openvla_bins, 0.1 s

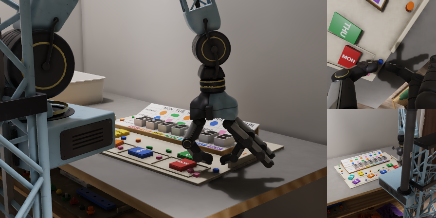R 129 130 1110, 7 98 20, 96 -1 -28, 16, tips 0 -21 158, 30 125 157, 0 18 161, -30 125 157. Camera 1199, 0 -98 -22

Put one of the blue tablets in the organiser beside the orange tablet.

128 131 129 128 129 128 27 128 128 128 128 128 128 128 128 128 128 128 128
